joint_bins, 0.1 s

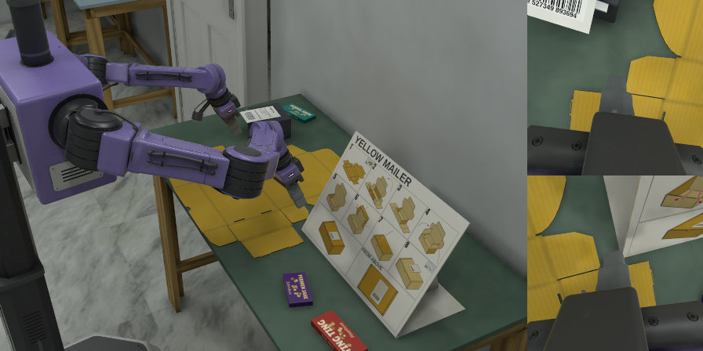R joints 73 38 83 89 -102 -90 94, 581 -215 79, 32 -27 -91, -15 -96 23, 0. L joints 50 34 120 79 -110 -83 56, 630 196 78, 36 -5 -93, -12 -99 1, 0. Torso joints 787. Base. Camera -231 -1333 1091, 44 70 -56, 84 -54 -1

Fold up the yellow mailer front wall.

124 125 126 122 123 134 127 0 124 126 128 124 123 134 125 0 128 128 128 128
